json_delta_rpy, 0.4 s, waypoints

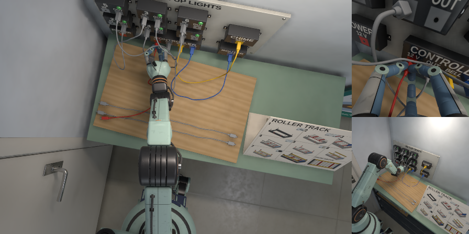R 700 143 979, 92 24 -32, 15 -95 -26, 4, tips 0 -14 146, 2 2 141, -10 10 146. Base. Camera 347 27 2015, 8 -1 -100, 17 -98 2

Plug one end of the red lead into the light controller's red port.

{"arm": {"position": {"x": 1.7, "y": 0.7, "z": -0.4}, "rotation": {"roll": -0.2, "pitch": -1.6, "yaw": -2.3}, "grip": 0.00, "thumb": {"thumb_x": 0.0, "thumb_y": 15.7, "thumb_z": -8.8}, "index": {"index_x": -8.8, "index_y": -6.1, "index_z": -6.9}, "middle": {"middle_x": 18.9, "middle_y": -15.1, "middle_z": -13.9}}, "base": {"forward": 0.1, "left": 0.0, "turn_left": 0.0}}
